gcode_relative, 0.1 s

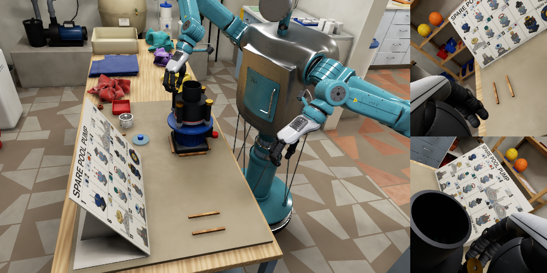R 521 -81 239, 3 2 -100, 94 33 4, 15, tips 11 30 123, 25 59 125, 6 61 125. L 431 392 216, 0 0 -100, -100 0 0, 31, tips 15 -24 124, 24 -70 126, 6 -70 125. Base. Camera 995 765 735, -48 -65 -59, -83 56 7

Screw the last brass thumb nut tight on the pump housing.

T1 G91 G1 X0.0 Y0.3 Z0.0 A-0.2 B0.0 C-1.9 S0.6
T2 G91 G1 X0.0 Y0.0 Z0.0 A0.0 B0.0 C0.0 S31.7
